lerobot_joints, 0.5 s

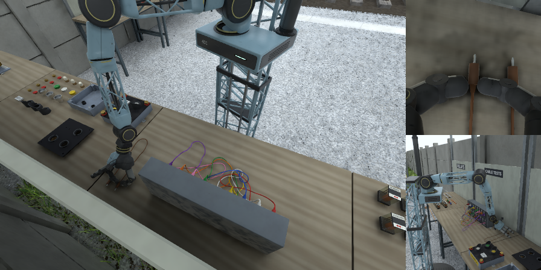R joints 22 79 17 93 -19 -21 60, 822 -34 8, 56 19 -81, 43 -90 8, 10, tips 0 -18 157, 30 125 157, 0 15 160, -30 126 156. Torso joints 822. Camera 781 546 855, -43 -45 -78, -70 71 -3
{"j1.pos": 21.7, "j2.pos": 79.3, "j3.pos": 16.5, "j4.pos": 93.3, "j5.pos": -19.2, "j6.pos": -21.4, "j7.pos": 60.1, "grip.pos": 7, "thumb_x.pos": 0.0, "thumb_y.pos": -18.5, "thumb_z.pos": 157.5, "index_x.pos": 30.3, "index_y.pos": 124.9, "index_z.pos": 156.9, "middle_x.pos": 0.0, "middle_y.pos": 15.1, "middle_z.pos": 160.1, "ring_x.pos": -30.3, "ring_y.pos": 125.7, "ring_z.pos": 156.1, "t1.pos": 822.0}

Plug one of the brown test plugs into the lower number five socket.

{"j1.pos": 22.2, "j2.pos": 79.5, "j3.pos": 16.9, "j4.pos": 93.2, "j5.pos": -19.6, "j6.pos": -21.1, "j7.pos": 60.3, "grip.pos": 0, "thumb_x.pos": 0.0, "thumb_y.pos": -15.6, "thumb_z.pos": 157.5, "index_x.pos": 30.3, "index_y.pos": 122.4, "index_z.pos": 159.3, "middle_x.pos": 0.0, "middle_y.pos": 7.8, "middle_z.pos": 157.4, "ring_x.pos": -30.3, "ring_y.pos": 122.2, "ring_z.pos": 159.6, "t1.pos": 821.7}
